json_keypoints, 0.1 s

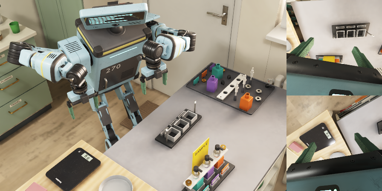R 402 -362 324, 0 0 -100, 0 100 0, 110. L 483 -24 353, 0 0 -100, -1 100 0, 110. Base. Camera 1574 -738 1362, -67 40 -63, 55 83 -6
{"right": {"points": [402.1, -362.0, 444.1, 402.4, -427.0, 324.2, 402.4, -297.0, 324.1]}, "left": {"points": [483.1, -23.3, 472.8, 482.9, 41.5, 352.6, 483.8, -88.5, 352.9]}, "base": [0.0, 0.0, 0.000]}

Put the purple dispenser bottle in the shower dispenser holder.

{"right": {"points": [402.3, -361.9, 444.1, 402.5, -427.0, 324.1, 402.6, -297.0, 324.1]}, "left": {"points": [492.4, -5.1, 470.8, 491.2, 58.6, 350.1, 493.2, -71.3, 351.5]}, "base": [0.0, 0.1, 0.000]}
